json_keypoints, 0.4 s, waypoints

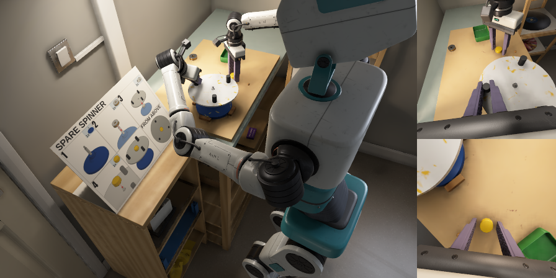R 533 -378 883, 0 0 -100, 79 -61 0, 53. L 581 -162 984, 8 -64 -77, -99 -13 0, 17. Base. Camera -69 655 1783, 40 -54 -74, -83 -55 -5
{"right": {"points": [532.6, -378.9, 1003.1, 504.4, -356.3, 883.1, 561.9, -400.5, 883.1]}, "left": {"points": [571.0, -85.7, 1075.7, 562.3, -164.6, 983.8, 599.3, -159.8, 983.8]}, "base": [0.0, 0.0, 0.000]}

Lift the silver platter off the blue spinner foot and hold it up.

{"right": {"points": [532.8, -378.8, 1019.1, 504.4, -356.4, 899.1, 561.8, -400.5, 899.1]}, "left": {"points": [571.1, -85.7, 1091.8, 567.3, -163.9, 999.8, 594.2, -160.5, 999.8]}}
